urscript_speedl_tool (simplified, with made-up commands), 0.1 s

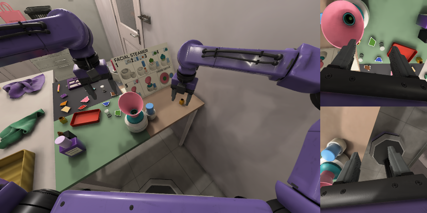R 97 366 349, 0 100 0, 90 0 -43, 58. L -225 296 322, 0 100 0, -92 0 -38, 70. Base. Camera 568, 0 77 64, 100 0 0

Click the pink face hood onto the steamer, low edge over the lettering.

halt
